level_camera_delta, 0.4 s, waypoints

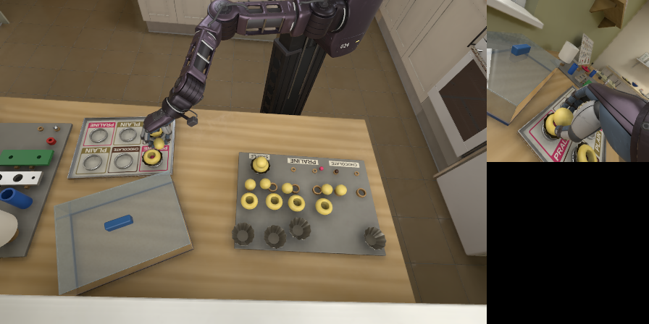R -213 644 412, -9 98 -18, -94 -15 -31, 27, tips 12 18 104, 20 58 105, 5 58 105, -8 35 49, -18 34 45. Base. Camera 770, 6 87 48, 100 -7 0

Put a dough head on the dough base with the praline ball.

R459536504499506501486t501505499i500498499m500498499r500500501l500500500 B500500500
